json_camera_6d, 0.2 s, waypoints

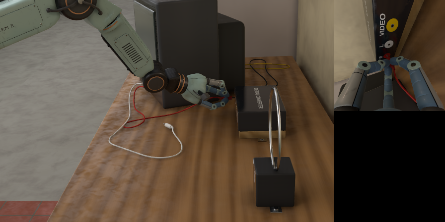R 180 -45 1536, 87 22 43, -47 62 63, 4, tips 0 -7 143, 10 4 145, -11 3 145. Base. Camera 569, -6 -93 -35
{"arm": {"position": [0.180, -0.045, 1.536], "rotation": [0.127, 0.755, -0.643, -0.468, 0.617, 0.632], "gripper": 0.004, "thumb": [0.000, -0.007, 0.143], "index": [0.010, 0.004, 0.145], "middle": [-0.011, 0.003, 0.145]}, "base": [0.000, 0.000, 0.000]}

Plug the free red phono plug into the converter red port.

{"arm": {"position": [0.181, -0.044, 1.539], "rotation": [0.103, 0.750, -0.653, -0.395, 0.634, 0.665], "gripper": 0.000, "thumb": [0.000, -0.007, 0.143], "index": [0.002, 0.001, 0.141], "middle": [-0.001, 0.001, 0.140]}, "base": [0.000, 0.000, 0.000]}
